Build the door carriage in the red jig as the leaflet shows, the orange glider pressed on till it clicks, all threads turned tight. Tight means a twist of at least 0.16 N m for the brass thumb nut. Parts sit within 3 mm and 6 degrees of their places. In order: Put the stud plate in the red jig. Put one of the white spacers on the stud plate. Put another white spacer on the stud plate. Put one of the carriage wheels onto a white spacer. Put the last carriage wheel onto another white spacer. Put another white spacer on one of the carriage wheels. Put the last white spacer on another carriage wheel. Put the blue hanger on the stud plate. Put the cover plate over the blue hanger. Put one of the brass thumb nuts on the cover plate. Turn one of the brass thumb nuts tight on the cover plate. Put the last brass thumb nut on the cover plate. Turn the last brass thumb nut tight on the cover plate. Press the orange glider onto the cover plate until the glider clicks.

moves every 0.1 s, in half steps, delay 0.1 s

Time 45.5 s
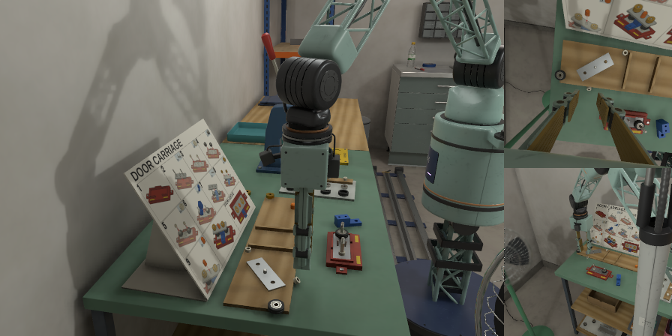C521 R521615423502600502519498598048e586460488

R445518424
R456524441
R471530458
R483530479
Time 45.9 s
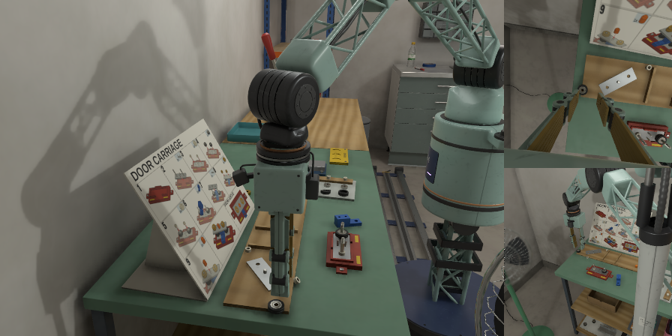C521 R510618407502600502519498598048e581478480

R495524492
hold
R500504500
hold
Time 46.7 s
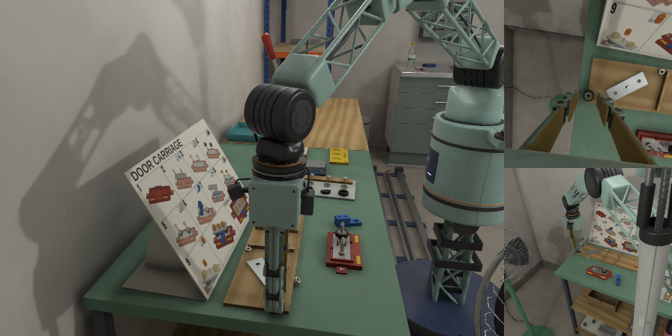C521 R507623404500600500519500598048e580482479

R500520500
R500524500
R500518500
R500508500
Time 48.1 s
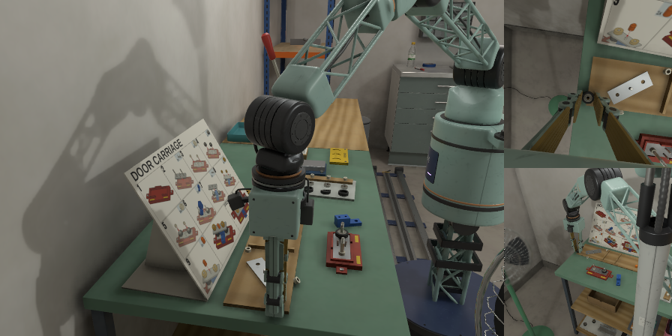C521 R508628405500600500519500598031e579485478

R504476504
R517468519
R534466536
R551468555
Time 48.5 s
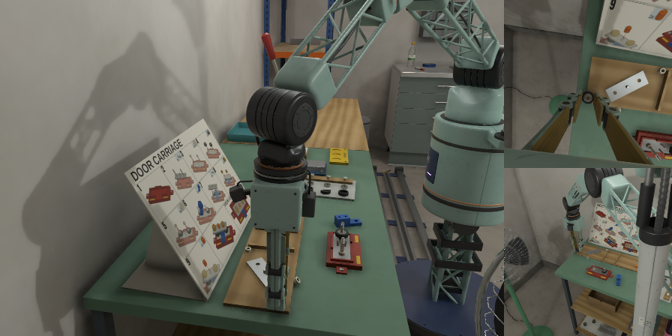C521 R509624406500600500519500598031e581480479

R562470566
R568474572
R569474575
R567472574
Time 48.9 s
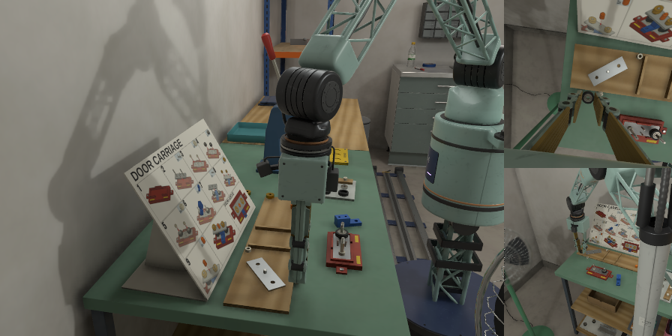C521 R521618419498600498519502598031e587460487

R567472574
R567472574
R566474572
R560478566
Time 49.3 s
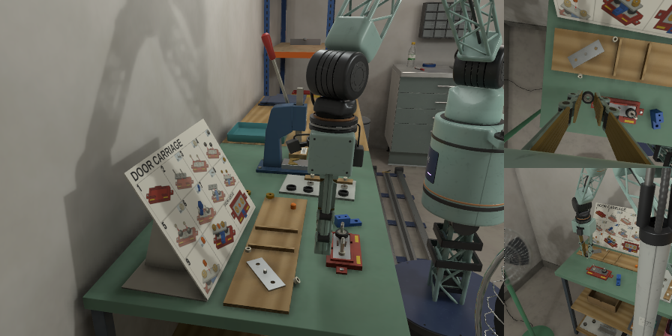C521 R535612434498600498519502598031e595443495

R553484555
R538502540
R522518525
R509526511
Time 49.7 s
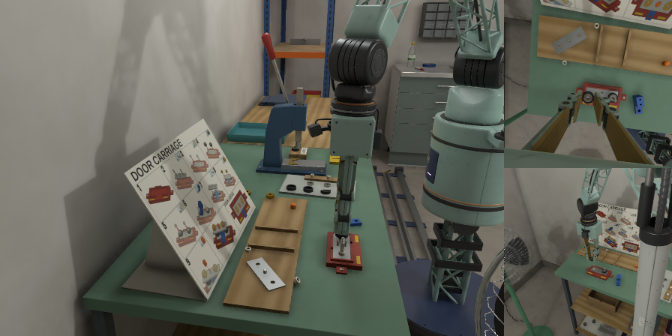C521 R547608446499600499519502598031e601433501

R504520504
R500512500
hold
hold
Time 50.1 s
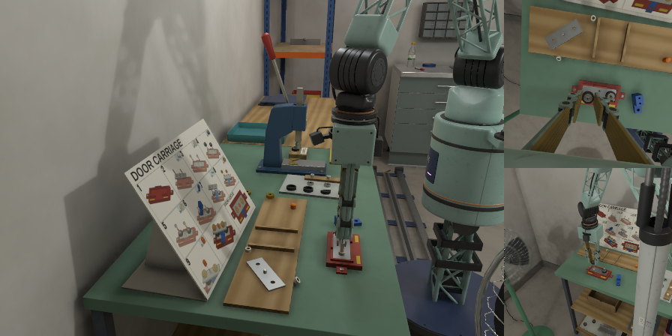C521 R548613448500600500519500598031e599436500

hold
hold
R500504500
R500506500
R500508500
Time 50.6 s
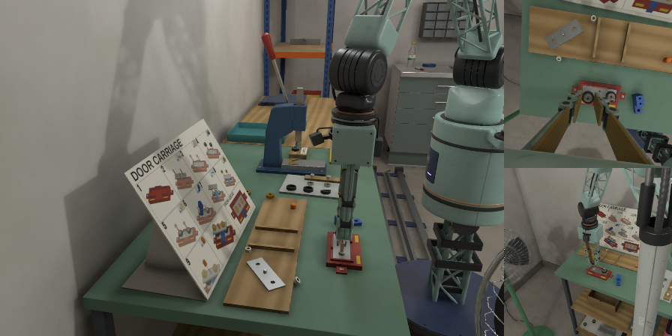C521 R548613448500600500519500598031e599436500

R500506500
R500508500
R500508502498502500500
R500510502
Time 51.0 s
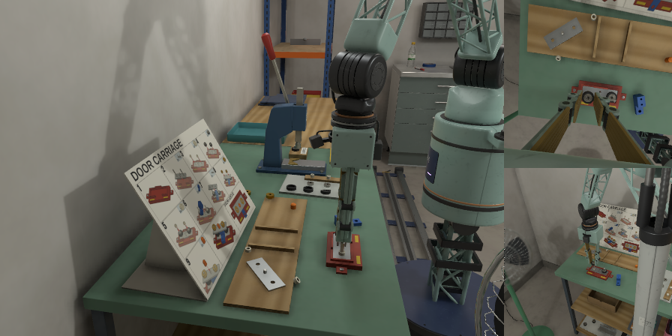C521 R548615448500600500519500598031e599437499

R500510502496500502500
R500510502494500502500
R502510502494500502500
R500510502
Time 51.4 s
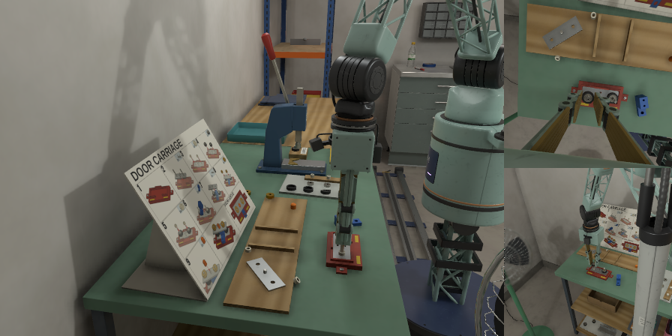C521 R548617448499600497520503598031e598437500

R500508500502500498500
R498504496506500498500
R500506494508500499500
R500508498
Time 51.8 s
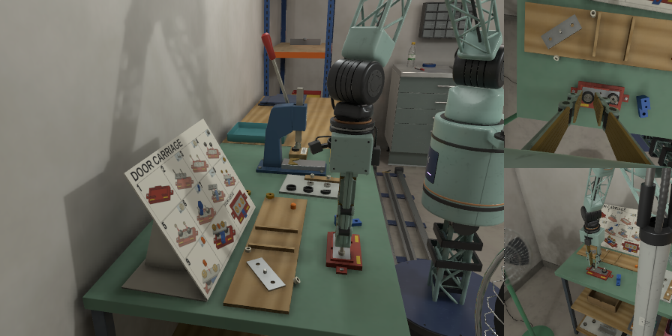C521 R548618448500600498520502598031e597438499

R500510502
R500510502
R500510500
R500510500
